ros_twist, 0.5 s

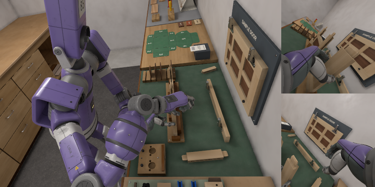R 488 -118 326, 31 21 -93, 83 41 37, 38, tips 15 20 124, 24 73 126, 6 73 125, -10 40 66. L 436 -19 148, 98 -1 -22, -1 -100 0, 50, tips 16 -13 124, 24 -77 125, 7 -78 125, -10 -43 56. Base. Camera 464 -635 908, -18 72 -67, 98 7 -19

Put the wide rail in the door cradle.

right_twist: {linear: {x: 0.000, y: 0.000, z: 0.000}, angular: {x: 0.00, y: 0.00, z: 0.00}}
right_gripper: {position: 0.037}
right_thumb: {thumb_x: 0.000, thumb_y: 0.000, thumb_z: 0.000}
right_index: {index_x: 0.000, index_y: 0.000, index_z: 0.000}
right_middle: {middle_x: 0.000, middle_y: 0.000, middle_z: 0.000}
right_ring: {ring_x: 0.000, ring_y: 0.000, ring_z: 0.000}
left_twist: {linear: {x: 0.000, y: 0.000, z: 0.000}, angular: {x: 0.00, y: 0.00, z: 0.00}}
left_gripper: {position: 0.054}
left_thumb: {thumb_x: -0.006, thumb_y: 0.068, thumb_z: 0.015}
left_index: {index_x: 0.004, index_y: -0.036, index_z: 0.006}
left_middle: {middle_x: 0.003, middle_y: -0.036, middle_z: 0.009}
left_ring: {ring_x: 0.000, ring_y: 0.000, ring_z: 0.000}
cmd_vel: {linear: {x: 0.000, y: 0.000}, angular: {z: 0.000}}
